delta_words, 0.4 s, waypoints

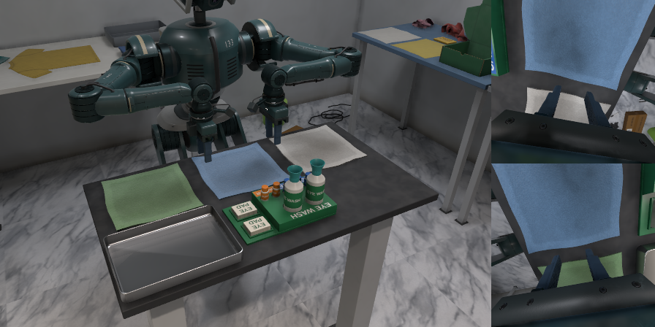R -132 681 1124, 0 100 0, 44 0 -90, 46. L 84 684 1230, 2 100 0, -43 1 90, 46. Base. Camera 1575, 0 54 84, 100 1 0

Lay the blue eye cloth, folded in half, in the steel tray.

R right 6 down 74 away 4 tipaway 0 L left 15 down 74 near 9 tipaway 0 B500500500
